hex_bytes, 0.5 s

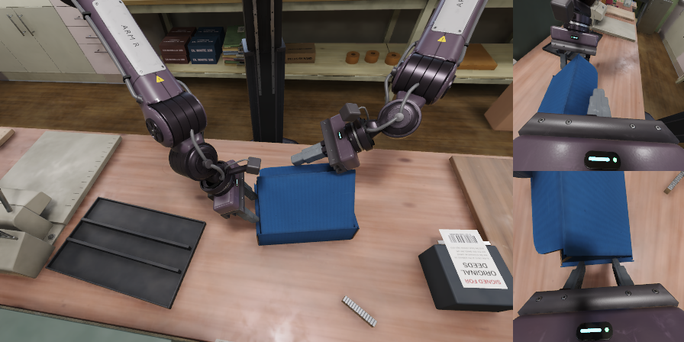R -43 512 278, 43 90 1, 4 0 -100, 50. L 64 429 349, -85 53 3, -3 -11 99, 0. Base. Camera 1390, -5 80 60, 100 7 0

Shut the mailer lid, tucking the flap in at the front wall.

7FD8028128008008008B16298108F09F171EAADFF6800800800
